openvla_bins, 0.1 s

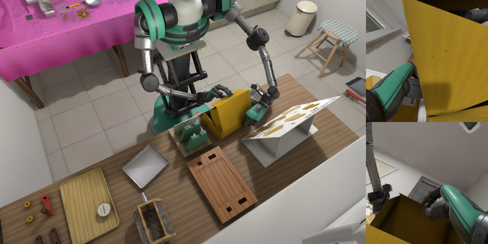R 243 -135 1180, 71 45 -55, -11 -70 -71, 1, tips 15 42 123, 25 57 126, 5 60 126, -10 43 56, -22 42 51. L 333 13 1220, -26 68 68, 68 -37 63, 0, tips 14 -43 123, 22 -47 124, 5 -48 124, -10 -43 56, -22 -42 51. Base. Camera 1883, 3 -54 -84

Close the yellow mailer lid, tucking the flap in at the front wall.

128 128 128 128 128 128 0 128 127 129 128 126 128 128 128 128 128 128 128 128 128 128 128 128 128 128 128 128 0 128 128 128 128 128 128 128 128 128 128 128 128 128 128 128 128 128 128
